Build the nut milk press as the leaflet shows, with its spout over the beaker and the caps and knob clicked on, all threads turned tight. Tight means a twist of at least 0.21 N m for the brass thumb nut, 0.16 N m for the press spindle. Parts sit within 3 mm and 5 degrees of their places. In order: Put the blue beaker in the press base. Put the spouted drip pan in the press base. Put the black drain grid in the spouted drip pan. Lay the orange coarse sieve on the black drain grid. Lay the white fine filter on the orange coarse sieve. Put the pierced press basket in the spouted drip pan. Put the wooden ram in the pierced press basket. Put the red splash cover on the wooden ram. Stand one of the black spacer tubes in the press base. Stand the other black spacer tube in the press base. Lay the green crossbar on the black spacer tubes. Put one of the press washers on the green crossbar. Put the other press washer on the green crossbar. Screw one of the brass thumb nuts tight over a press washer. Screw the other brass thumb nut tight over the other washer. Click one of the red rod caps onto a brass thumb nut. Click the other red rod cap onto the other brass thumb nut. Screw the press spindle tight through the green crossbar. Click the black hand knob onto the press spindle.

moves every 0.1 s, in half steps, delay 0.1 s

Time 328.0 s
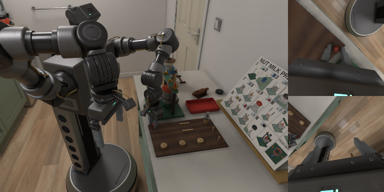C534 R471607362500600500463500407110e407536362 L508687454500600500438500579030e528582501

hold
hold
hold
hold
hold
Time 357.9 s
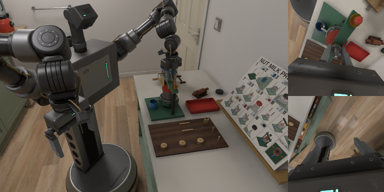C534 R446607353500600500447500415110e384536365 L534639498500600500589500546031e532555559

L500500500500504500500
L500500500500536500500e497494499
L500500500500580500500
L500500500500610500500
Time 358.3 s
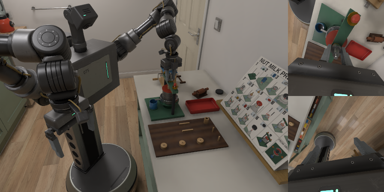C534 R446607353500600500447500415110e384536365 L534639498500600500594500533030e532555559

L500500500500620500500e497496499
L500500500500620500500
L500500500500620500500
L500500500500620500500e498498501
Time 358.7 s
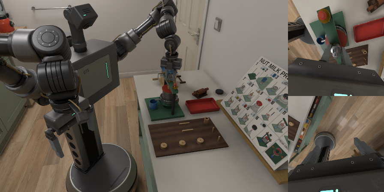C534 R446607353500600500447500415110e384536364 L534639498500600500590500456030e532554559

L500500500500622500500
L500500500500622500500e496496502
L500500500498620501500
L500500500498622501500e496496502
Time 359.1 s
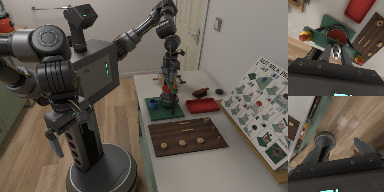C534 R446607352500600500447500415110e384536365 L534639498500600500531500405030e532554558

L500500500498620501500
L500500500499620498500
L500500500498620501500e499498503
L500500500498622501500
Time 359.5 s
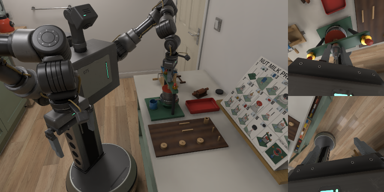C534 R446607352500600500447500415110e384536365 L534639498500600500444500417030e531553558

L500500500498622501500
L500500500498620501500e497500504
L500500500498622501500
L500500500498620501500
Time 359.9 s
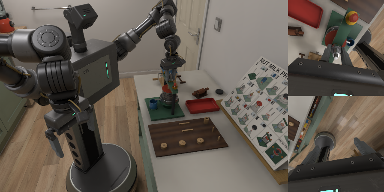C534 R446607352500600500447500415110e384536365 L534639498500600500401500483030e531552558

L500500500498620501500e499498503
L500500500500622500500
L500500500500620500500
L500500500500596500500e498498501
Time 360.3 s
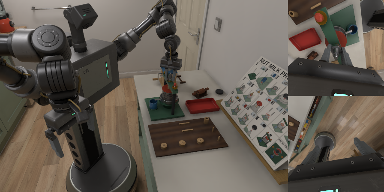C534 R446607353500600500447500415110e384536364 L534639498500600500414500552030e531552558

L500500500500568500500
L500500500500548500500
L500500500500540500500
L500500500500538500500
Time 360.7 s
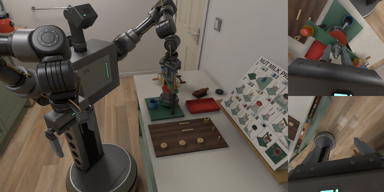C534 R446607353500600500447500415110e384536364 L534639498500600500446500584030e530552558

L500500500500542500500
L500500500500564500500e497496499
L500500500500590500500
L500500500500576500500
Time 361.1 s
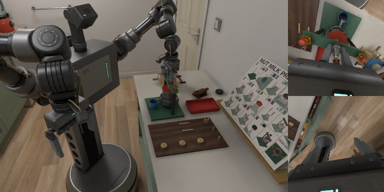C534 R446607353500600500447500415110e384536364 L534639498500600500479500598030e530552558

L500500500500540500500
hold
hold
L500500500500500500511
hold
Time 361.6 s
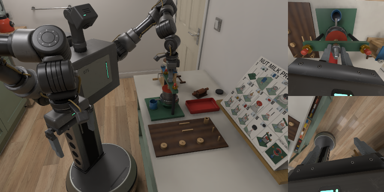C534 R446607353500600500447500415110e384536364 L534639498500600500505500600030e530552558

hold
hold
L500500500500498500500
L500500500500464500500
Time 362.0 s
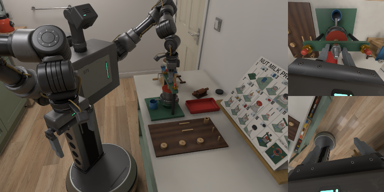C534 R446607353500600500447500415110e384536364 L534639498500600500505500600041e530552558

L500500500500420500500e498498501
L500500500500390500500
L500500500500380500500
L500500500500380500500e501502502
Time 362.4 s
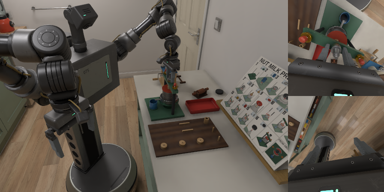C534 R446607353500600500447500415110e384536364 L534639498500600500454500589041e530552558

L500500500500380500500
L500500500500380500500
L500500500500380500500e501502502
L500500500500380500500
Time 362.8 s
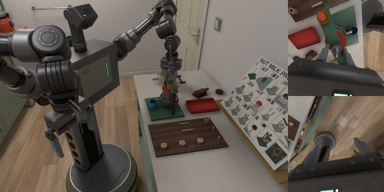C534 R446607353500600500447500415110e384536365 L534639498500600500404500528041e531553558

L500498500500380500500
L498500501500382500500e501500502
L500500500500380500500
L500500500500378500500
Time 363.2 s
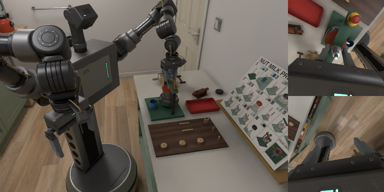C534 R447607353500600500447500415110e384536365 L534639498500600500413500451041e531553558

L500500500500378500500e501502502
L501500502500378500500
L500500500500380500500
L498500501500380500500e500500500
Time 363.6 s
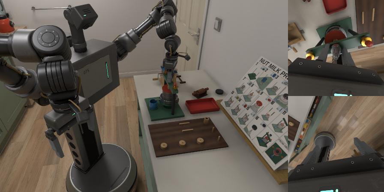C534 R446607353500600500447500415110e384536365 L534639498500600500485500401041e531554559

L500500500500380500500
L500498500500378500500
L500500500500380500500e502502499
L500500500500378500500
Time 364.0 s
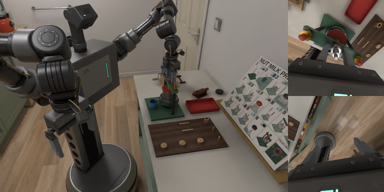C534 R446607352500600500447500415110e384536365 L534639498500600500553500415041e532554559

L500500500501380502500
L500500500501380502500e500500500
L498500501500380500500
L498500501500380500500
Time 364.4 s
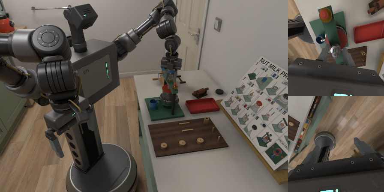C534 R447607353500600500447500415110e384536365 L534639498500600500599500489041e532554559

L500498500500382500500e503502501
L500500500500416500500
L500500500500458500500
hold
